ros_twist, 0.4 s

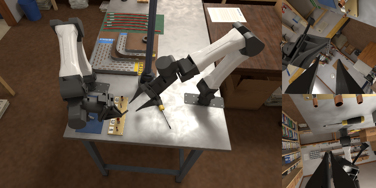R 283 -81 130, -25 87 -43, -96 -29 -2, 7. L 249 -23 164, 69 -66 -32, 47 73 -49, 38. Camera 662 68 814, -59 -9 -80, -15 99 0

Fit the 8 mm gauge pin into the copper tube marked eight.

right_twist: {linear: {x: 0.000, y: 0.000, z: 0.000}, angular: {x: 0.00, y: 0.00, z: 0.00}}
right_gripper: {position: 0.000}
left_twist: {linear: {x: 0.004, y: -0.006, z: 0.001}, angular: {x: -0.01, y: 0.00, z: -0.01}}
left_gripper: {position: 0.027}
